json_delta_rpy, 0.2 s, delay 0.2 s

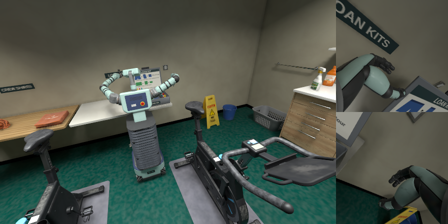R 502 -613 201, 11 -4 -99, 93 -34 12, 44, tips 13 11 105, 18 67 105, 3 67 105. L 724 35 414, 19 -98 -8, -96 -20 19, 50, tips 13 -8 104, 18 -71 105, 3 -70 105. Base. Camera -1497 47 822, 86 -23 -46, -30 -95 -8

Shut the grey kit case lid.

{"right": {"grip": 0.55}}
